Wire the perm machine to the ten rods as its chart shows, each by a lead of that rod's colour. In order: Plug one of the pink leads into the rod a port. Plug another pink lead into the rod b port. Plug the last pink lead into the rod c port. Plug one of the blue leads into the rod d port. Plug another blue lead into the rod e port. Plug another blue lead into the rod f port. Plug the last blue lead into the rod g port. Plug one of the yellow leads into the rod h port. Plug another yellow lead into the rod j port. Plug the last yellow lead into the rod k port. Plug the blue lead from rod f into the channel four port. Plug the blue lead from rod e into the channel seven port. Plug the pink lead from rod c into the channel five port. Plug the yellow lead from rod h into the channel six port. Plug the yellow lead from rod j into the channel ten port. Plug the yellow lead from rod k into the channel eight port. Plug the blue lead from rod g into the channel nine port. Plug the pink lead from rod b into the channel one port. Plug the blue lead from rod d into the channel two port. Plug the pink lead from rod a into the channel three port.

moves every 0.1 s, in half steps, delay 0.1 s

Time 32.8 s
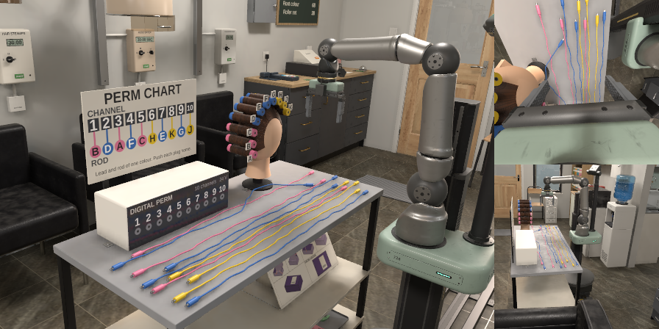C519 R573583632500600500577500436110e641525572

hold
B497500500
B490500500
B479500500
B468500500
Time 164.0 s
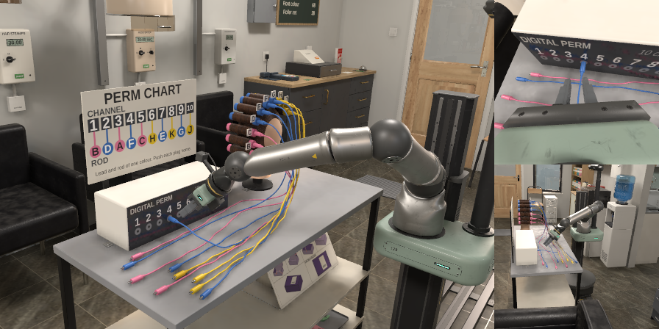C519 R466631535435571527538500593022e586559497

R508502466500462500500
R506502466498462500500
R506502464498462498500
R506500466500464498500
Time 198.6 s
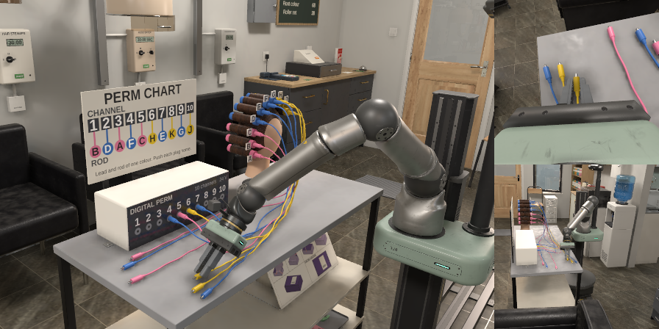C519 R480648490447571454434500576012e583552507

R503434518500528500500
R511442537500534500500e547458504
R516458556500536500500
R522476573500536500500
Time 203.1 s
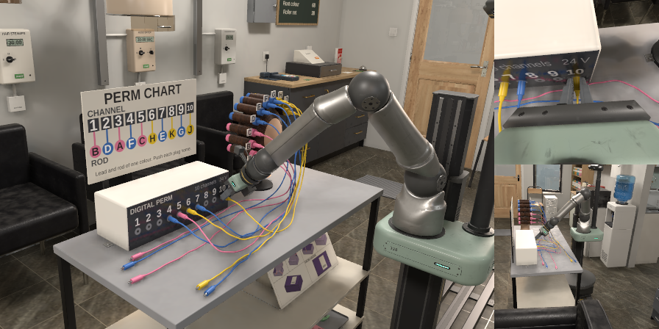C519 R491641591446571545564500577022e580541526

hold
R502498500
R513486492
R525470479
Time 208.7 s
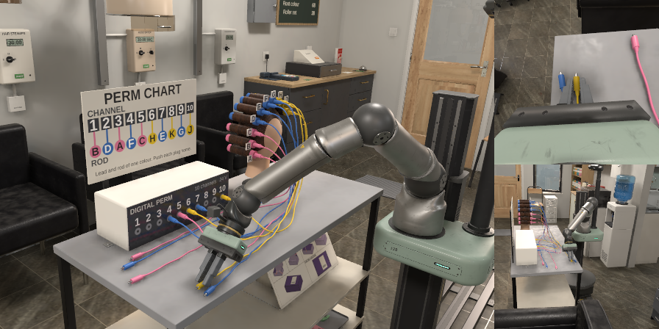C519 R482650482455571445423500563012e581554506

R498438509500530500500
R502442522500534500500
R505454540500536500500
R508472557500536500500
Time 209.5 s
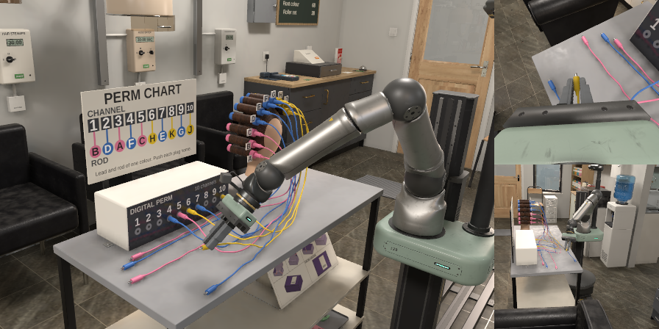C519 R484635502434571474463500593012e596540508

R514500585500536500500
R515500585502536500500
R514500585502536500500
R514500585500536500500
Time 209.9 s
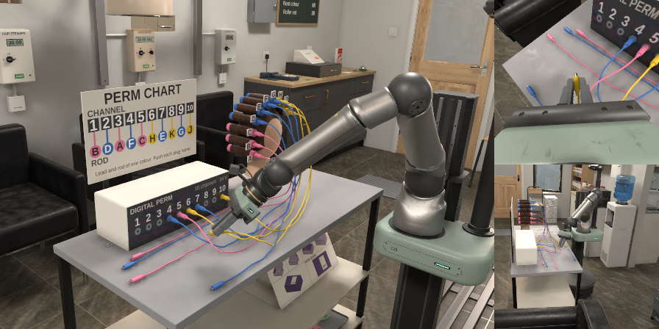C519 R488635521430571493490500600012e599538509

R514500585500536500500
R515500585502536500500
R515500585502536500500
R515500585500536500500
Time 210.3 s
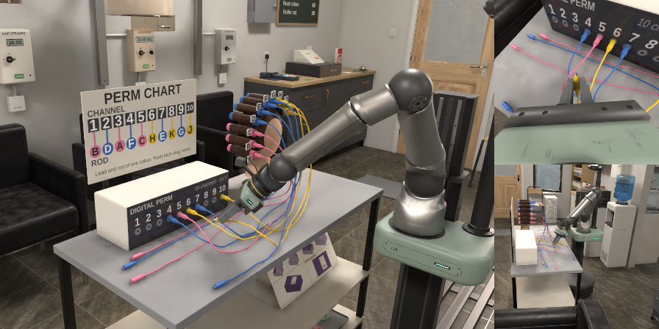C519 R491635539430571513518500598012e599536511

R514500585500536500500
R509504582500536500500
R502510575500536500500
R488518565500534500500
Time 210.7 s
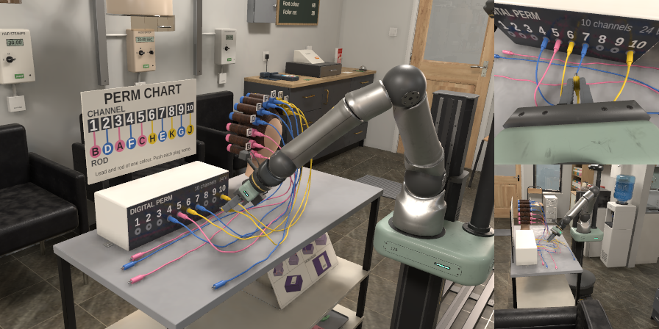C519 R493635558437571531544500590012e594535517

R475524553500532500500
R474524537500524500500
R480518522500516500500
R487510508
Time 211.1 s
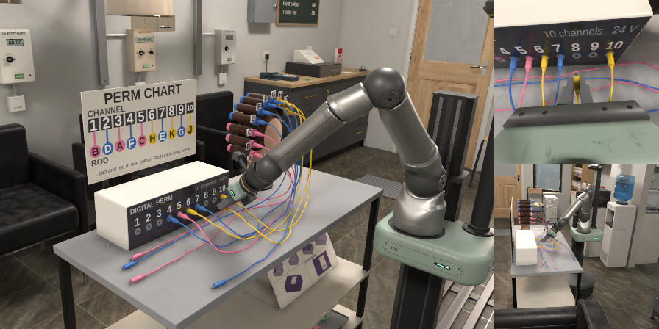C519 R489640568445571544562500578012e585539522

hold
R500500500500500500500
hold
hold
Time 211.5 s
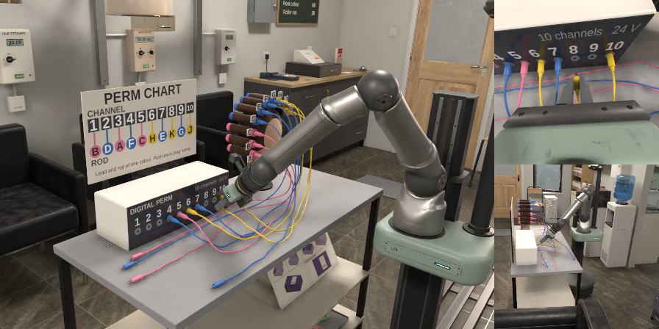C519 R488641569446571545564500577012e584540522

R489498508
R477500518
R472500523
R473500521
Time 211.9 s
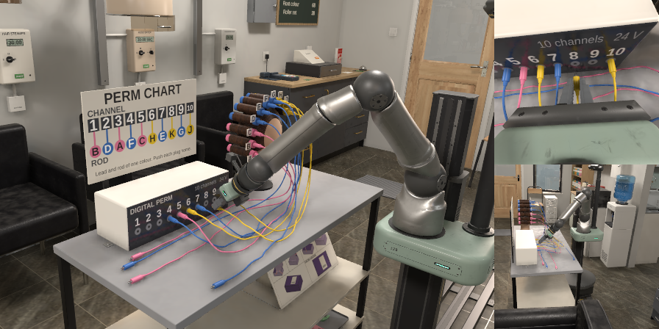C519 R484641572446571545564500577012e581540526

R481500518
R486500513
R488498510
R486500513
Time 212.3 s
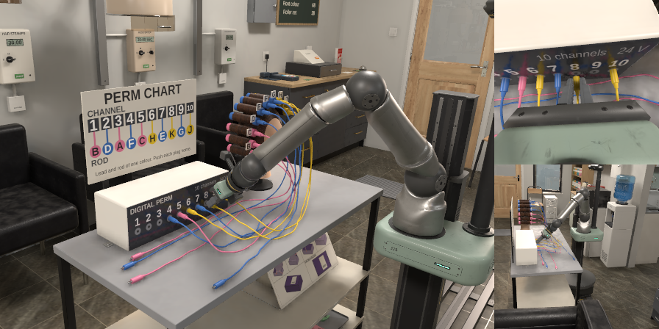C519 R480641575446571545564500577012e578541529

R484500513
R482500515502500502500
hold
hold
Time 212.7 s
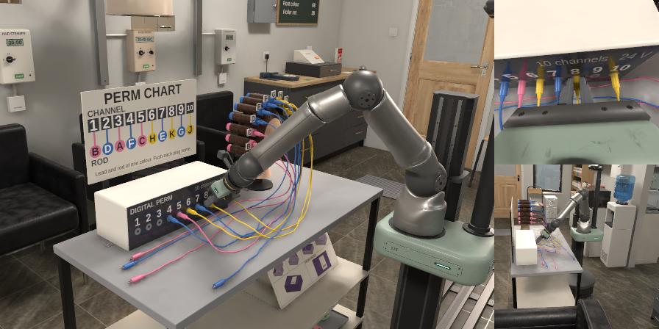C519 R479641576446571545564500577012e577541531

R497498505
R502498500
R504498499
hold
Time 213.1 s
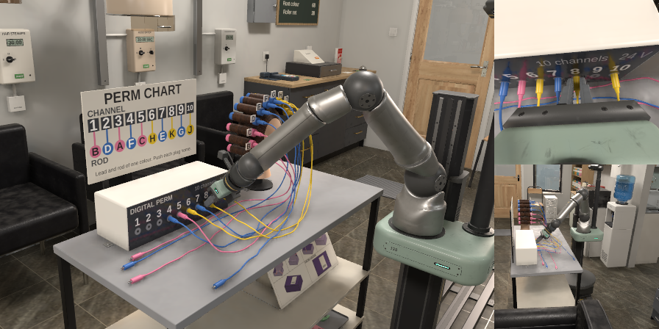C519 R479641576445571545564500577012e577542530

hold
R504498499500502500510
hold
hold
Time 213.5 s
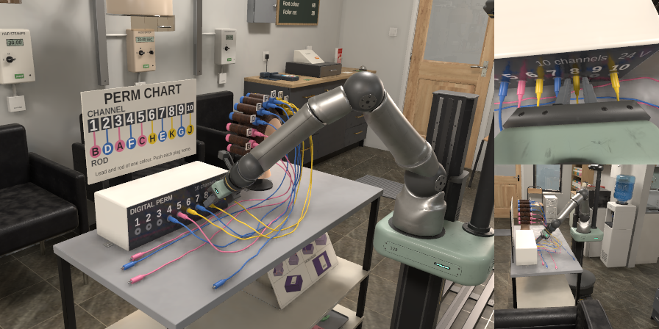C519 R479641576446571545564500577022e578541529

hold
R505492495
R516478485
R531464472500496500500
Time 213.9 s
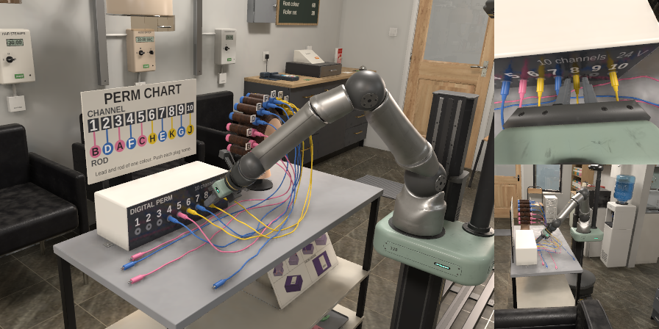C519 R481639575446571546564500577022e580539529

R547454459500488500500
R548462449500478498500
R532480439500470498500
R516496434500466500500
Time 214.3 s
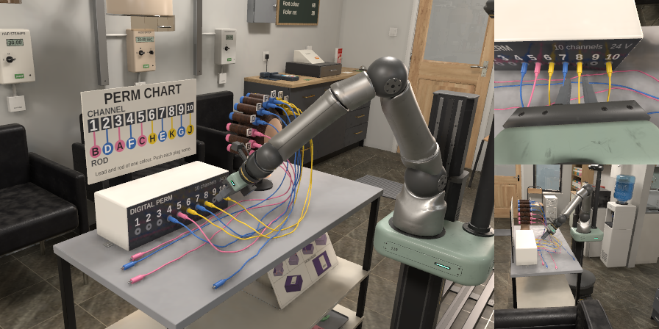C519 R490631564440571536551500586022e593531528

R511502429500462500500
R509504429500462500500
R509502427500462500500
R511500425500462500500
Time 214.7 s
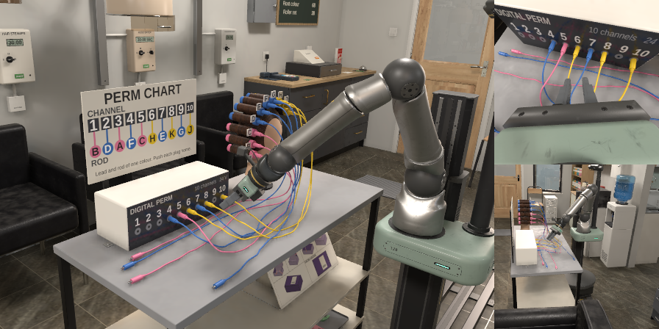C519 R492632547432571518525500597022e599533516

R509500429500462500500
R509502429500462500500
R509502427500462500500
R509502427500462500500
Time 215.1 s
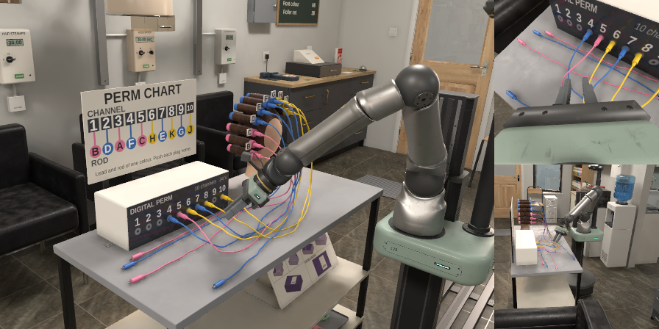C519 R494632531429571497496499600022e604535510

R509504427500464500500
R509502427500462500500
R509502427498462498500
R509502427498462498500
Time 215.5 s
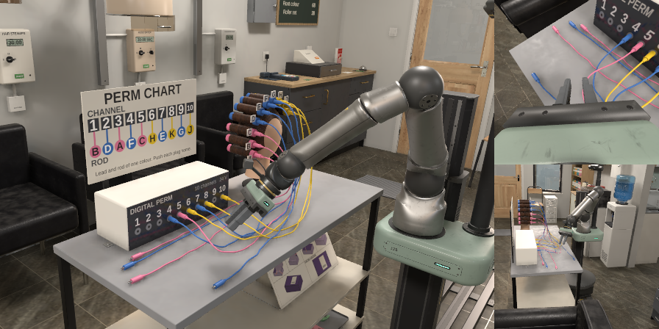C519 R496632515433571477467500595022e604535509

R511502429500462500500
R512504431500462500500
R510506433500462500500
R508516444500464500500
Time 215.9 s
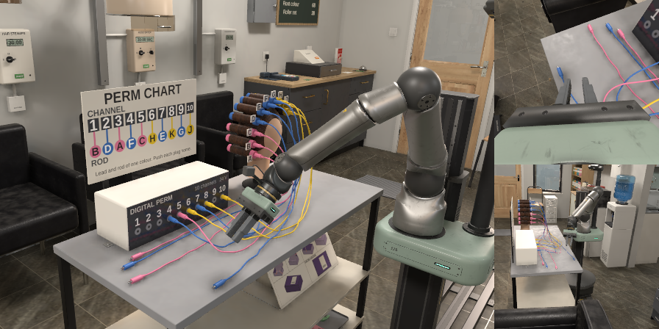C519 R499633500443571459441499581022e602536509

R505530462498464500500e467528486
R504538479498470498500
R502534491500478500500
R502522498500486500500
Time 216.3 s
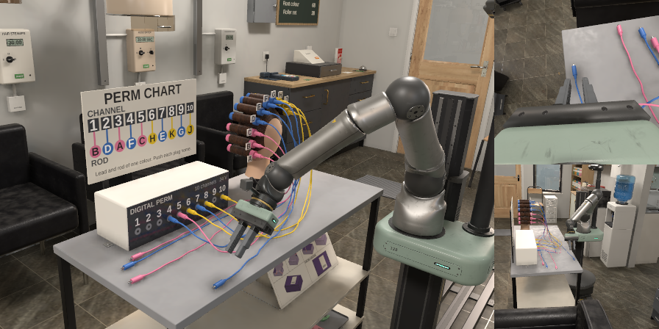C519 R500640494453571447425500566022e595542506

hold
hold
hold
hold
R492506489
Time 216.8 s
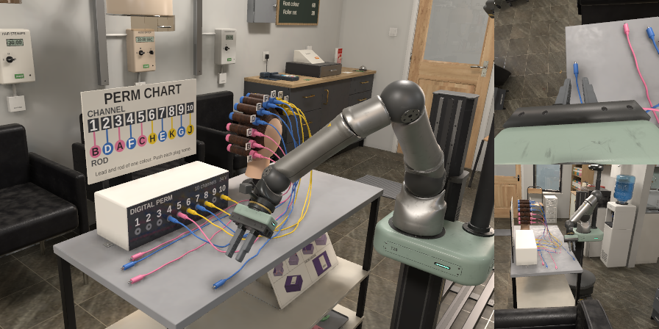C519 R500641494455571446423500564022e594543506

R482514477
R474522468498498500500
R471524463
R475524466
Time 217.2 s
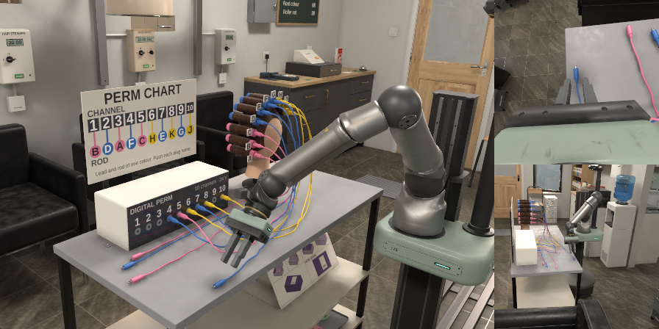C519 R495645489455571445423501563022e590548504

R481524473
R487520486
R495518493500500502500
R499516496
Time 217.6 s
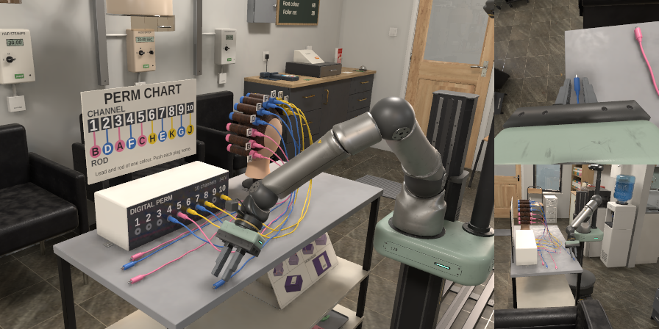C519 R492650484455571445423500563022e588553501

R500516498
R500510500
hold
R500500500
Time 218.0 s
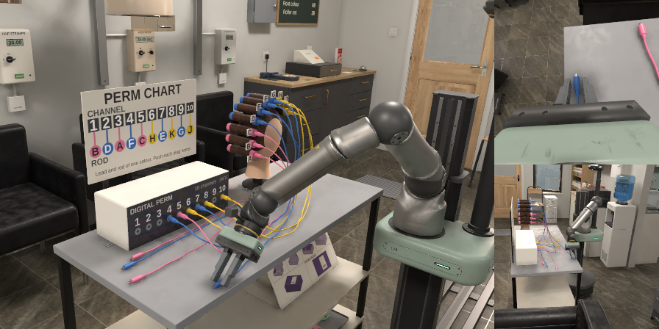C519 R492653483455570445423500563022e587554501

R500500500500500500478
hold
hold
hold
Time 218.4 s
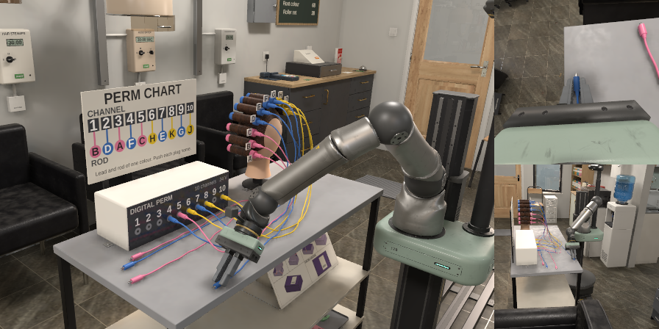C519 R492653483455570445423500563012e587554501

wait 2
R498480500500508500500
R498460502500516500500
R501442508500526500500
R501434516500532500500e554454504
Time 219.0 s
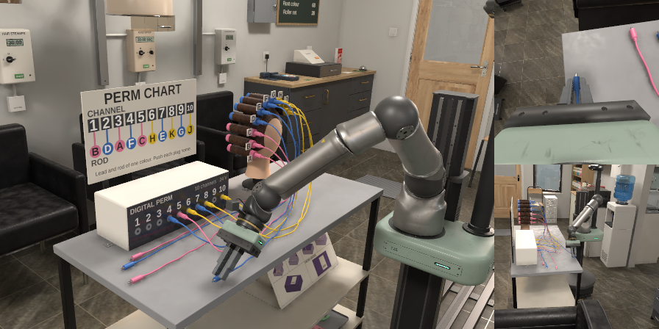C519 R491645484449570451431500572012e592548502

R503440536500536500500
R504460556500538500500
R506478576500538500500
R508492588500538500500
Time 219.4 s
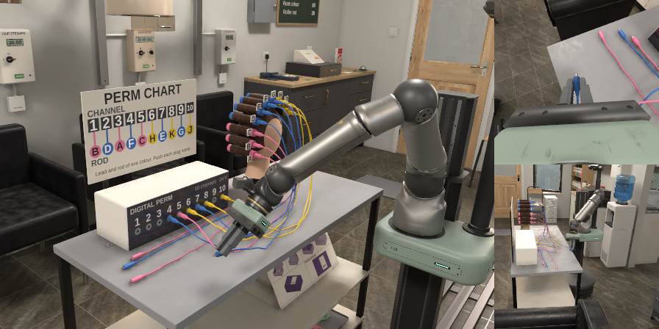C519 R492635496437570467453500588012e601540504

R509500594502538500500
R512502597502538500500
R512500599500540500500
R510500598500538500500e507496503
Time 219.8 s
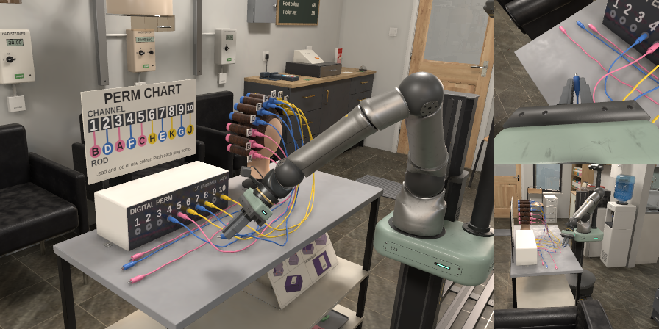C519 R495635517430570486481500598012e604537506

R509502596500538498500e500498502
R510502598500538498500e497498505
R512500597502538500500e493496507
R512500597502538500500
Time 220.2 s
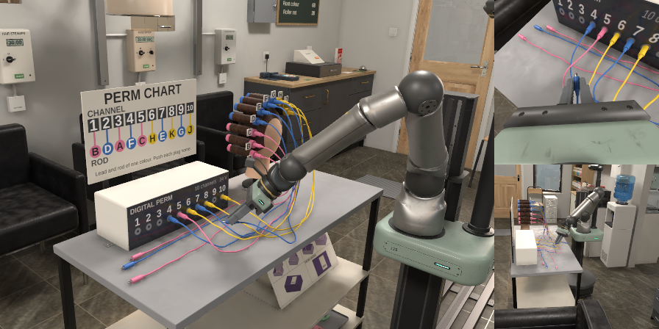C519 R497635539430571507510500599012e603537507

R512500597500540500500
R510500598500538500500
R509502594500538500500
R502506591500538500500
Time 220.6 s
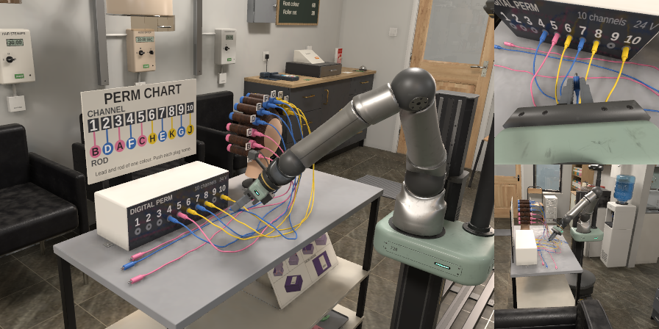C519 R500635560435571527539501592012e599536511

R488516579502536500500
R475526566502534500500
R472526546500528500500
R476520527500518500500
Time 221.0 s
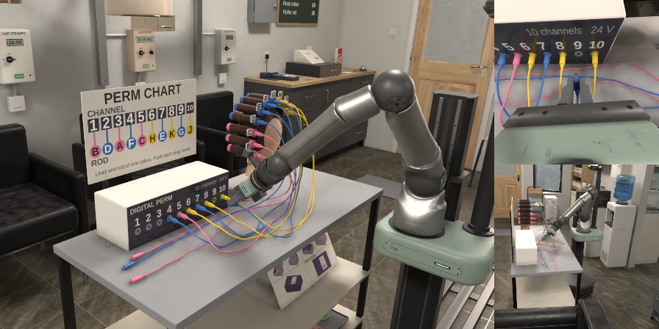C519 R495640575444571543561500579012e588539517

R486512513500508500500
hold
hold
hold
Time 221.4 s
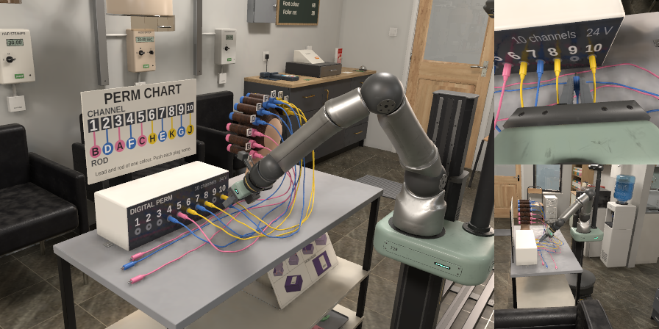C519 R493642577445571545564500577012e586540518

hold
R484498511
R469496522
R470498526
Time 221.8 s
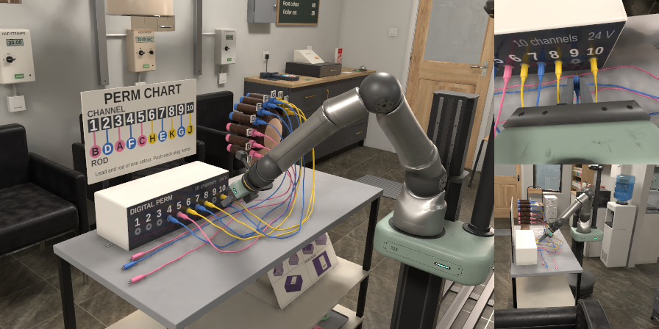C519 R490641579445571545564500577012e583540522

R475498521
R479498516
R484500513
R484498513500500500500
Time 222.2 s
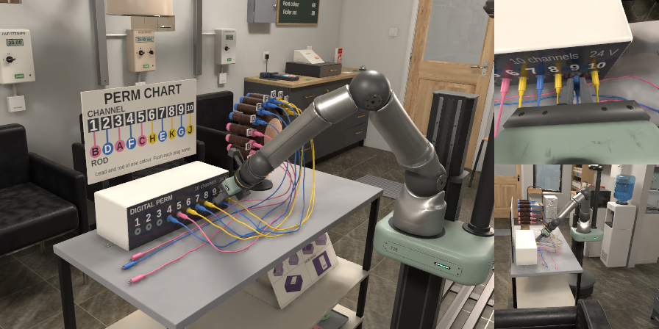C519 R486641582446571545564500577012e580540528

R481498516
R482498513
hold
R496498503
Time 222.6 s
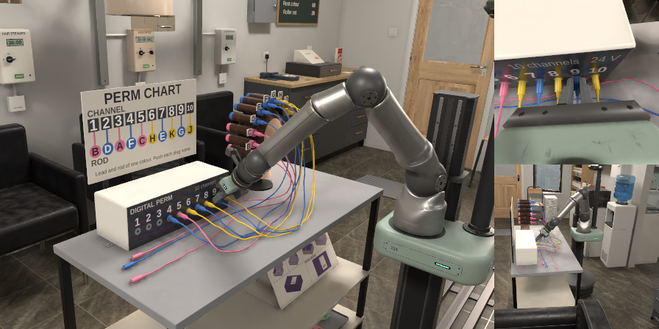C519 R485641583447572544564500577012e579539531

R502498498
R504498497
hold
hold
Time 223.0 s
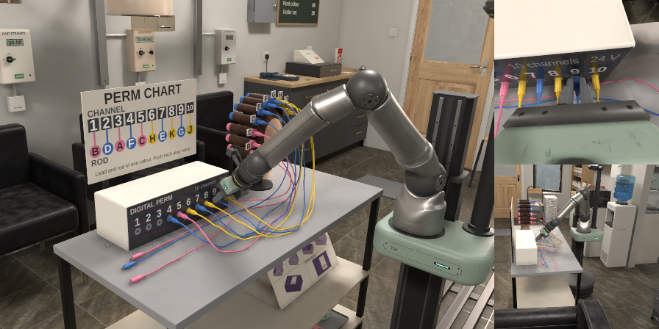C519 R485641583446571545564500577012e579540528

R504498497500500500510
hold
hold
hold
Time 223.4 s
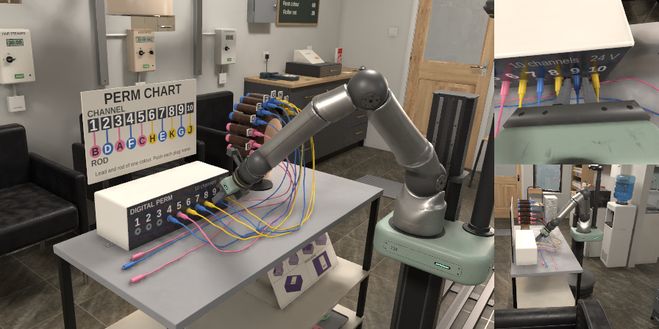C519 R485641583445571545564500577022e580540528

R505492495
R516480487
R530466474502498500500
R544452461502494500500
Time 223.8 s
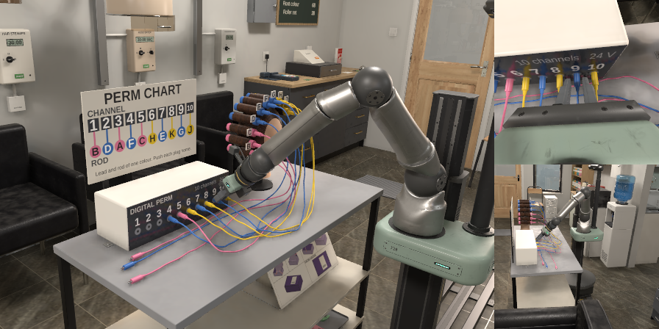C519 R489637580445571545563500578022e585536527

R533458445500486500500
R494480434500474502500
R458498426502466502500
R441502421502464502500
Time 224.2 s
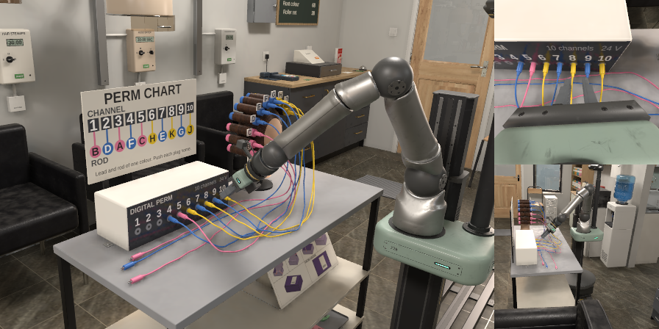C519 R489631566437570535548500588022e592533525

R435502422501464504500
R433502421499464504500
R432502419500464502500
R433500423501464504500
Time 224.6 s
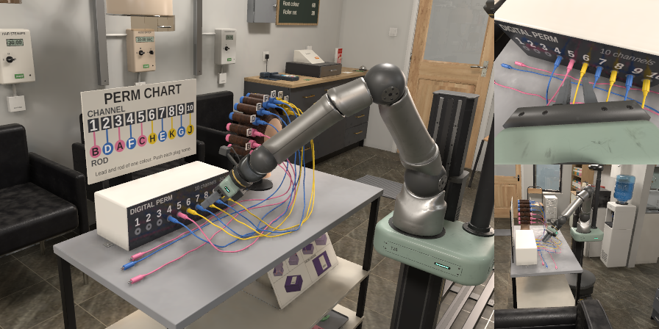C519 R474632548429568517523500597022e586536526

R435502420499464504500
R434504417498462502500e454516551
R436502430500466502500e452514570
R446502439500470502500e455520577
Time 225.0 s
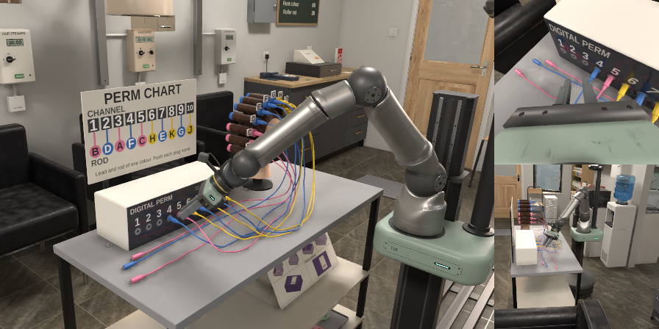C519 R460633531426567497496499600022e577540535

R453502444498474502500e451522590
R457510453496474503500e450532584
R461526456498468502500e449546576
R474536470498472502500e459544554
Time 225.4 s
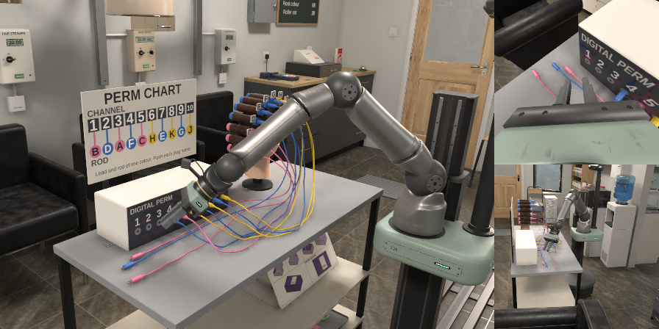C519 R450637519427565479473500596022e566547553

R487536486498480502500e475530521
R497526494498488502500e488516500
R500512498e497506494
R502502500500498500500e500502498
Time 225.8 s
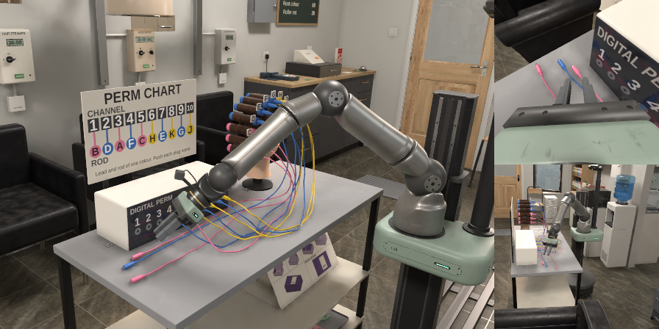C519 R449641518428564474466500594022e562551555

hold
hold
R498502498500500500478
R486508490e480526546
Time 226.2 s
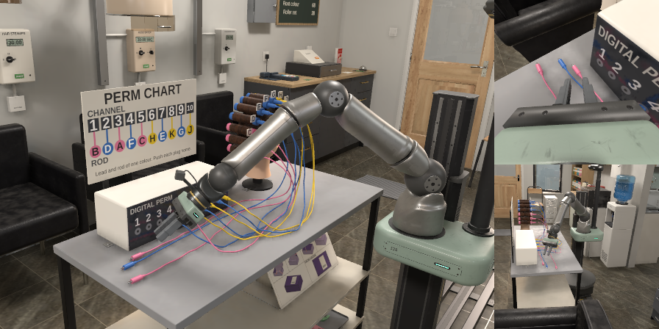C519 R449641518428564473465500594016e562552555

R470510483e464554582
R452510480e457574565
R443512468498498500500e456584528
R439516464
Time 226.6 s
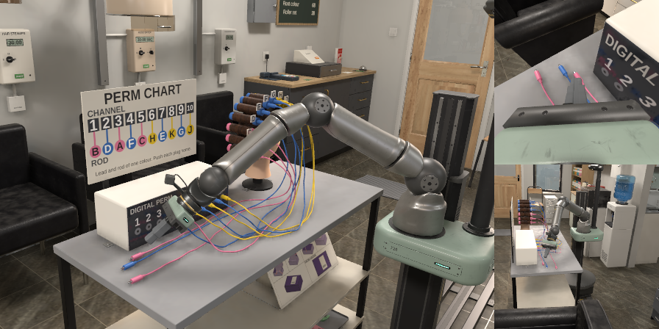C519 R440644512429565473465500594000e553567568

R439518466
R452518472500498500500
R468520479
R482520489
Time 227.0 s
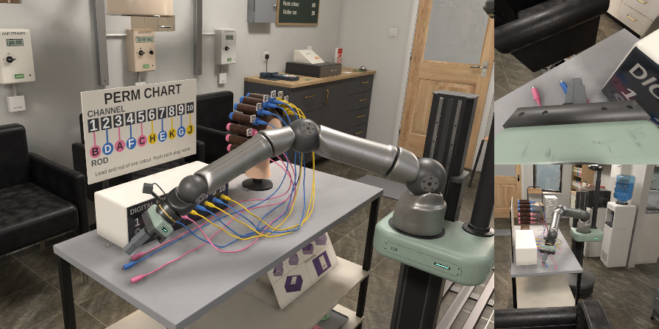C519 R429648507429565472464501593000e547583564

R491522494
R496520499500500502500
R500518498
R501510496
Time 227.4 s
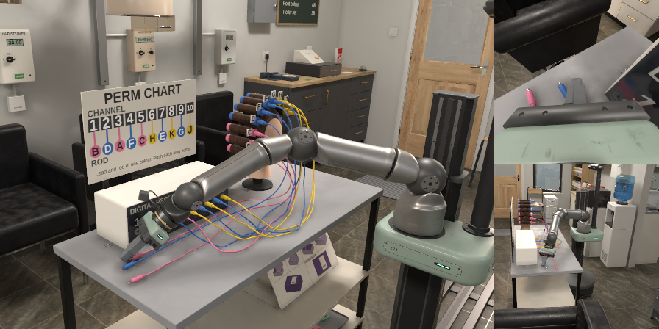C519 R428652506429564472464500593000e546587563

R501504496500500500531
hold
hold
hold
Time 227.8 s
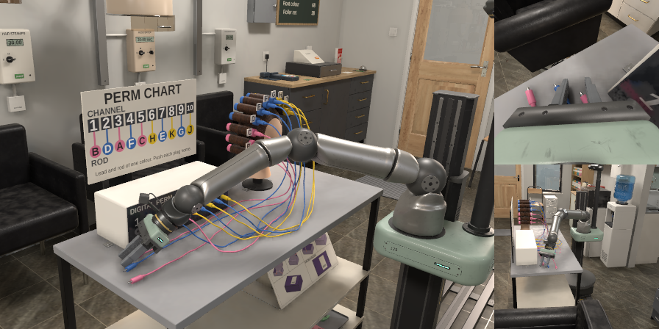C519 R428653505429564472464500593031e546587562

R502500502
R508500511
R516500519
R521498525
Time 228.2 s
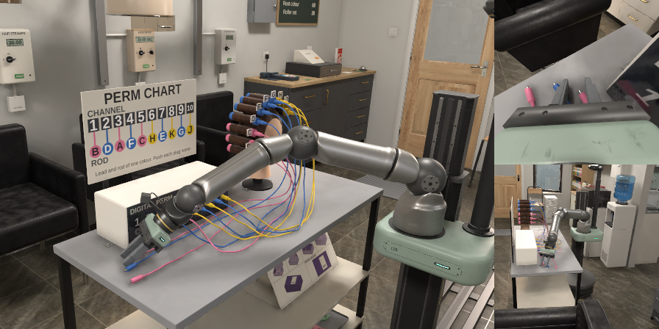C519 R430653508429564472464500593031e547584564

R521500525
R518500523
R517500517
R510500510
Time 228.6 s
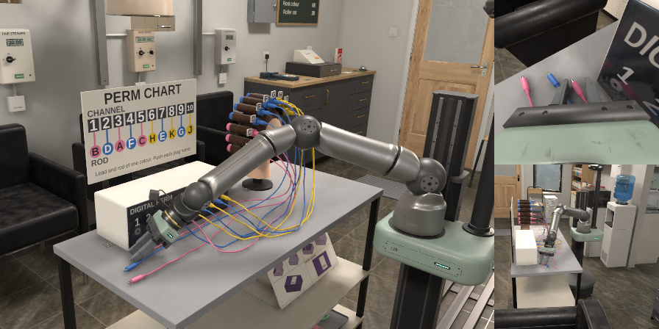C519 R434653513429564472464500593031e549577567

R503500504
hold
hold
hold
R500500500500500500469
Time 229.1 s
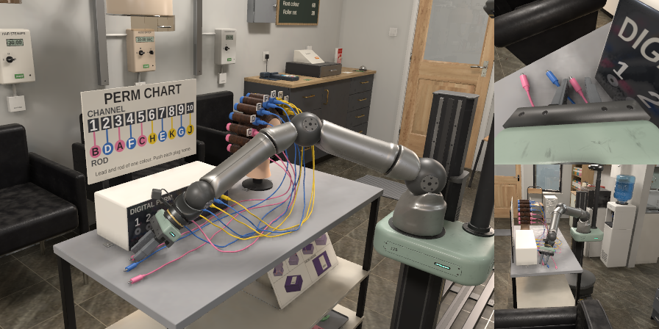C519 R435653513429564472464500593031e549576567

hold
hold
hold
hold
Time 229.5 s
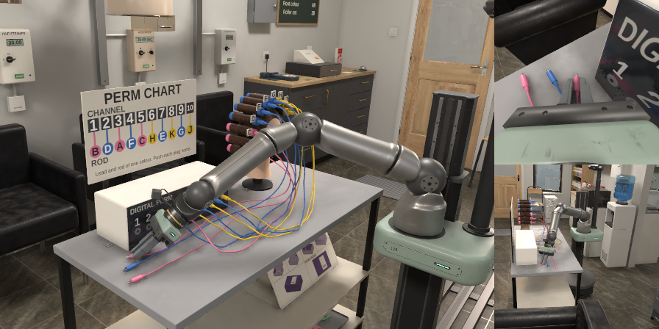C519 R435653513429564472464500593012e549576567

hold
hold
R500490500500506500500
R500478500500514500500
